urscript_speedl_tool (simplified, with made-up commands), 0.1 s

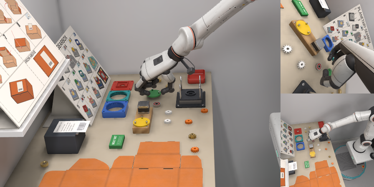R -12 826 1651, -4 93 36, -100 -2 -6, 22, tips 24 36 155, 24 97 156, 9 62 106, -14 57 94, -30 56 84. Base. Camera 1677, -4 44 90, 100 9 0

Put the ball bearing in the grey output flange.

speedl(in_tool([0.018, 0.000, 0.046, 0.00, 0.00, 0.00]), a=5)
rq_move(213)
set_thumb([0.000, 0.000, 0.000])
set_index([0.000, 0.000, 0.000])
set_middle([0.000, 0.000, 0.000])
set_ring([0.000, 0.000, 0.000])
set_little([0.000, 0.000, 0.000])
set_base([0.000, 0.000, 0.00])
